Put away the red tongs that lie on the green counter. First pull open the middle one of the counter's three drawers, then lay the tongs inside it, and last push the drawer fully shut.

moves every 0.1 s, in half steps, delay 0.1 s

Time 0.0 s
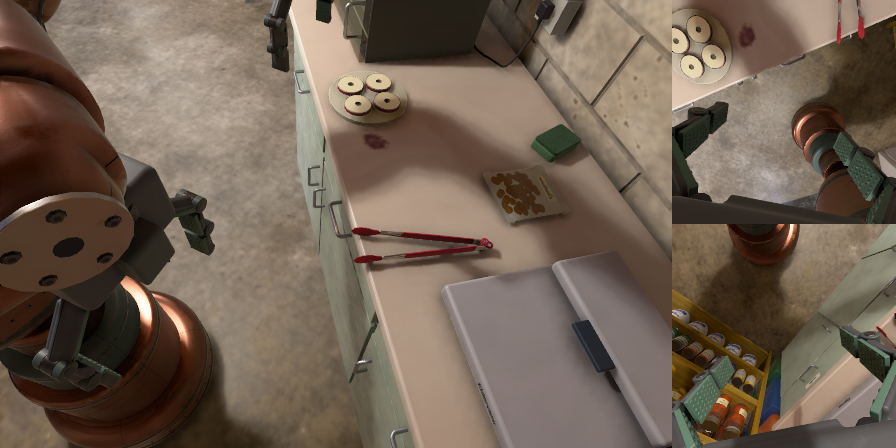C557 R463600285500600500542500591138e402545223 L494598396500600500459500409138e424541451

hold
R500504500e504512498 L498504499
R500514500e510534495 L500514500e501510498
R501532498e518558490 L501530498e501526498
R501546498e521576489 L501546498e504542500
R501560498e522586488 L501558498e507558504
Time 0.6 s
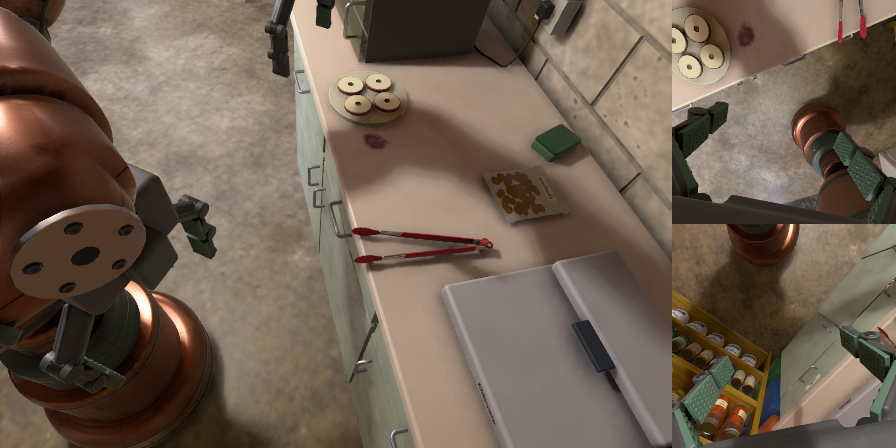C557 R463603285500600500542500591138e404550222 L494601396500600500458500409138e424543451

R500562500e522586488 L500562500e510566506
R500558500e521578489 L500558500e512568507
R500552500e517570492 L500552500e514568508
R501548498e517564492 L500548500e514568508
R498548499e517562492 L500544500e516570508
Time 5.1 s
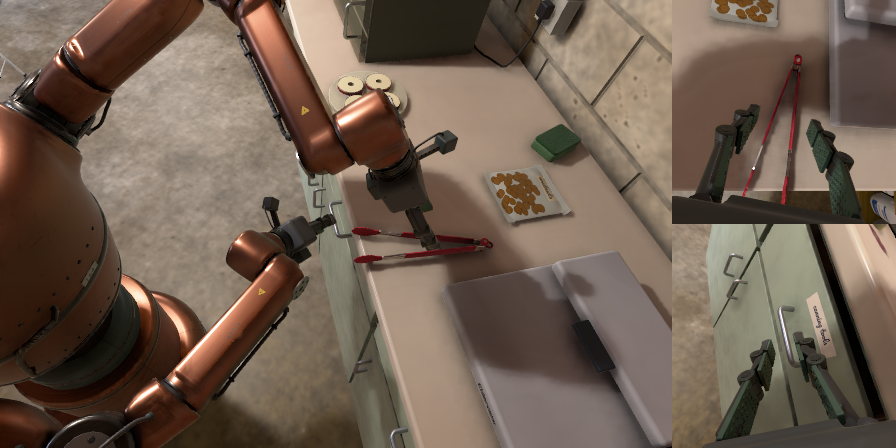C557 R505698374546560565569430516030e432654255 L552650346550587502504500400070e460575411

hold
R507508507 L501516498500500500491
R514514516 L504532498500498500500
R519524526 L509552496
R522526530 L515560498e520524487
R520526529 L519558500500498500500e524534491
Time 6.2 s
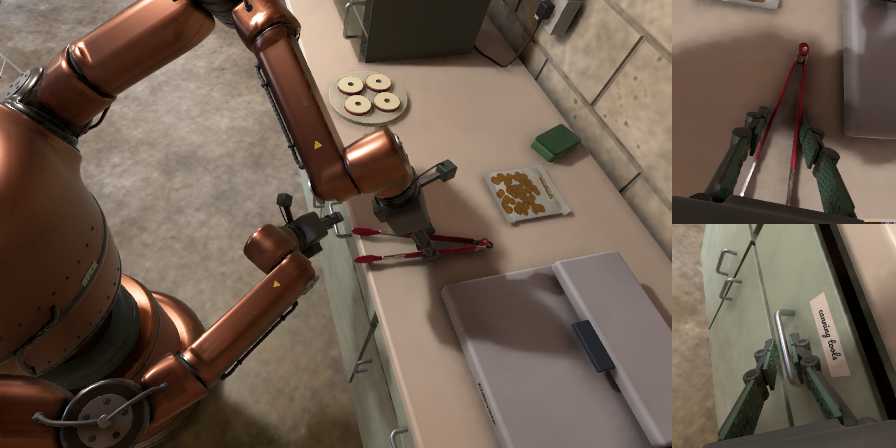C557 R511705382546560565569430516015e432658267 L556665345550587503505500400042e466583408

L500502500500500500490
L499500502500500500490
L500500500500500500490
L498498499500500500490
L498498499500500500490
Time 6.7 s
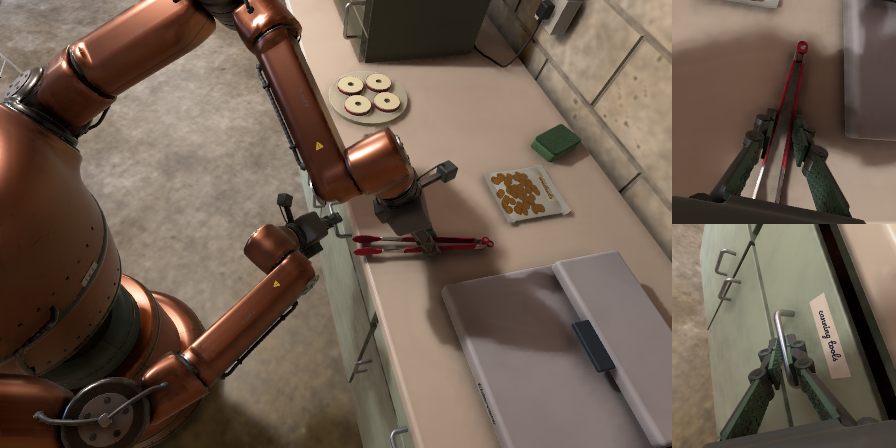C557 R512705382547560565569429516009e432658267 L557665346550587503505500400023e466583408

R496500500 L498498499500500500491
R483500497 L500498500500500500492
R466500493 L500498500500500500494
R442500488 L498498499500500500494
R417500482 L496496500500500500494
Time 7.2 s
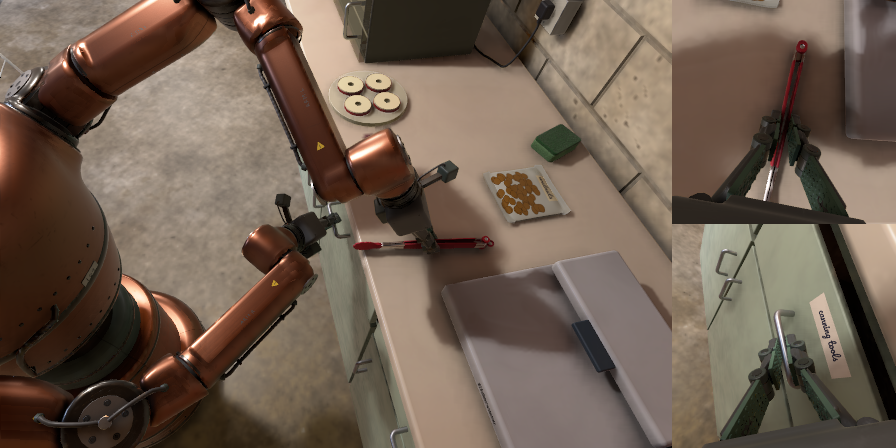C557 R510705382547560565569429516009e432658265 L557665346550587503505500400012e466583408

R400500478
R396500478 L498494499
R393500476 L498480499
R393500476 L498462499
R393500476 L497442498
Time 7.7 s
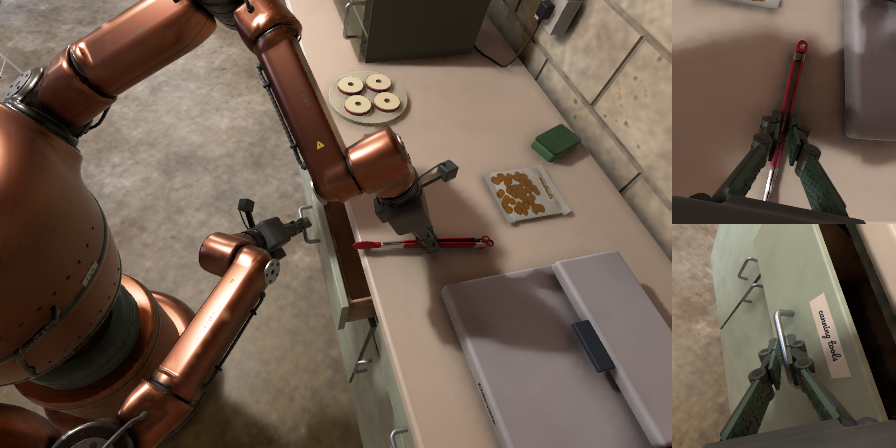C557 R490705377548559564568428515009e430659252 L557665346549587503505500400012e466583408

R393500476 L492430497
R393500476 L483428494
R393500476 L469434493
R393500476 L463448491
R394500477 L463464491
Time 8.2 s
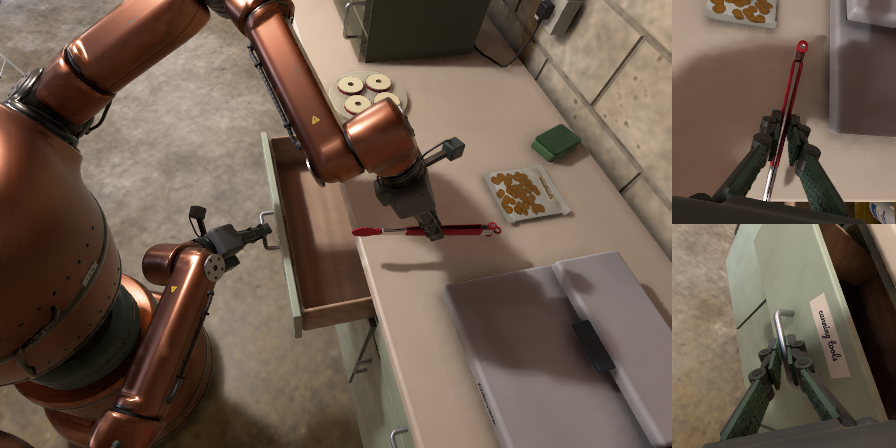C557 R467705372548560564568428515009e424666242 L554651345550587502505500400012e462578410

R400500478 L474480493
R411500480
R430500485
R449500487 L498498499
R469500493
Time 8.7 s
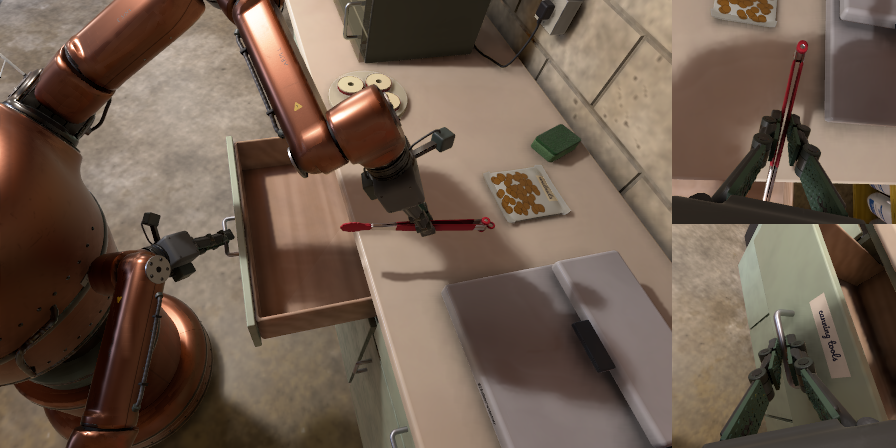C557 R447705367548560565568429515009e418674237 L549647344550587503505500400012e460576411

hold
hold
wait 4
L498496499
hold
hold
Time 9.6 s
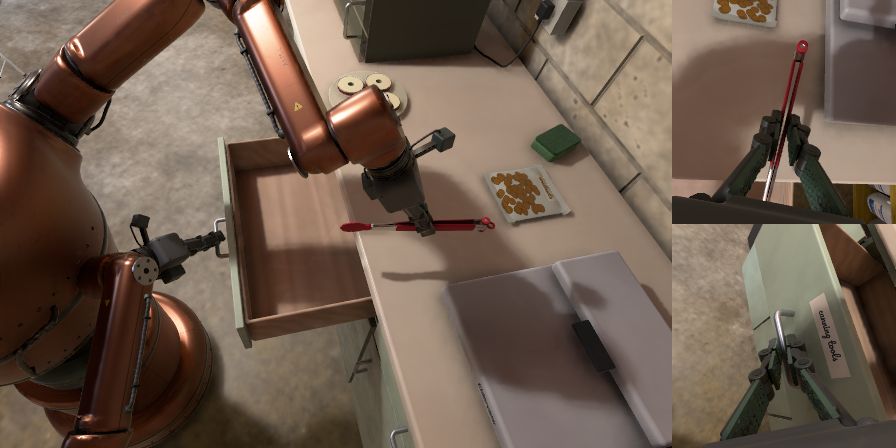C557 R443705367547560565568429516009e417675237 L549646344550587503505500400012e460576411

L488498504500508500500e496506521
L475498510500516500500e491510541
L458498519500526500500
L448496524500534500500
L438496528500540500500
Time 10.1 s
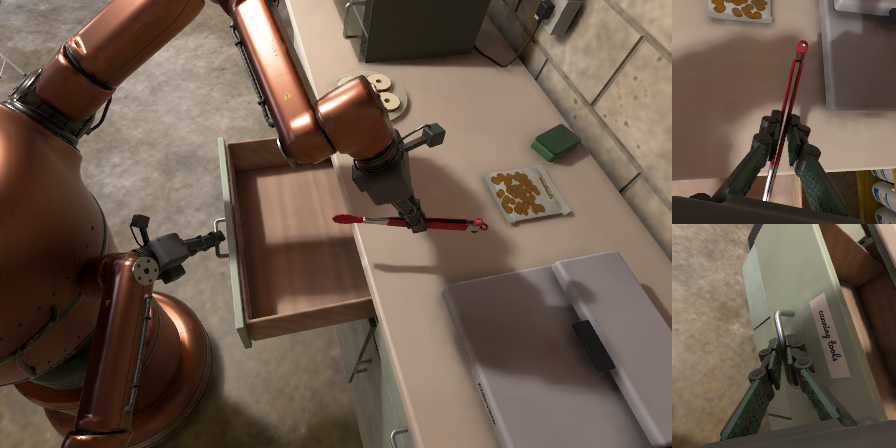C557 R443705366547560565569429516009e417675237 L545646346550587497495500400012e459577417

L434498530500542500500
L433496529500542500500
L433498529501542503500
L433496529501544503500
L432498531501544503500
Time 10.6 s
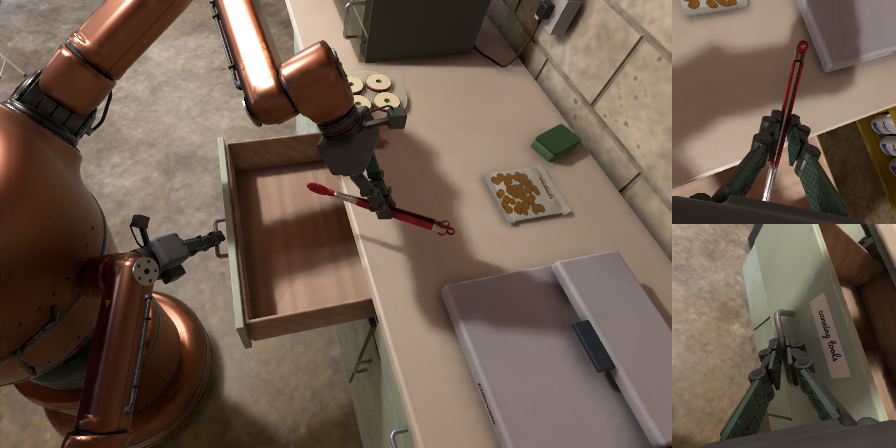C557 R443705366547560565569429516009e417675236 L530646353547586482463500407012e450582437

L432496531500544500500
L432498531500542500500
L433496529500544500500
L433498529501544503500
L433498529501544503500
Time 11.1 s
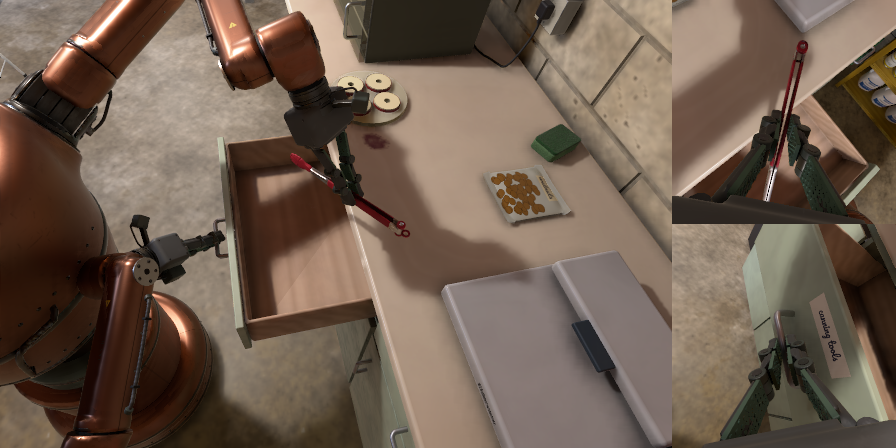C557 R443705366547560565569429516009e417675236 L515646360539586467434501425012e439593454

L433498529502542501500
L434500527502544501500
L437504527502544501500
L442510525501544503500e469534528
L448514524501542503500e473526521
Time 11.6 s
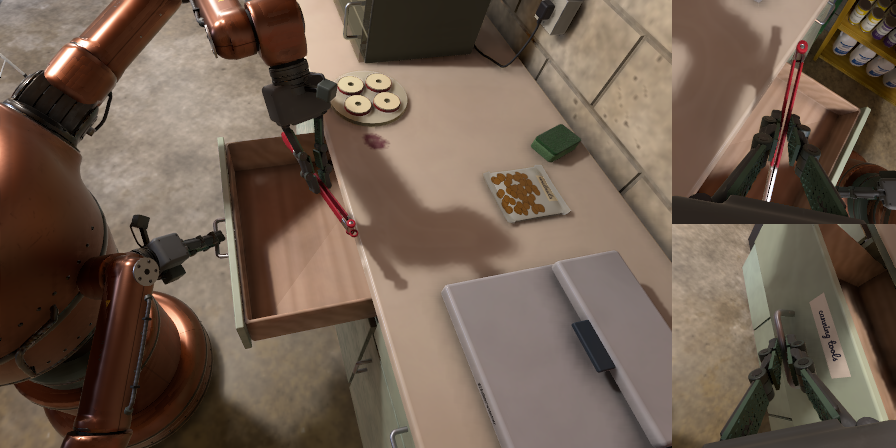C557 R443705366547560565569429516009e417675236 L501646366525586456413501451012e431604464

L453522523502542501500
L455532519502540501500
L457558520500528500500
L457586520
L467610515e464530520
